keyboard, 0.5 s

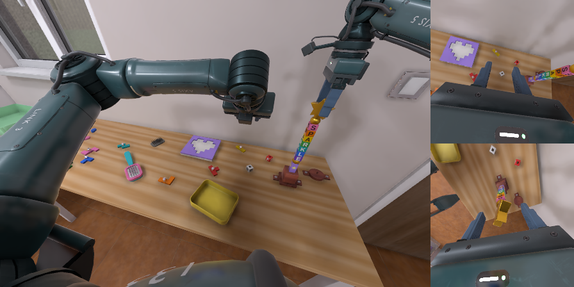R 305 165 388, 0 100 0, 41 0 91, 78. L 98 199 394, 22 68 70, 96 -2 -28, 45. Base. Head 16 38. Camera 497, 0 61 79, 100 0 0

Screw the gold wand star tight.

R> q56
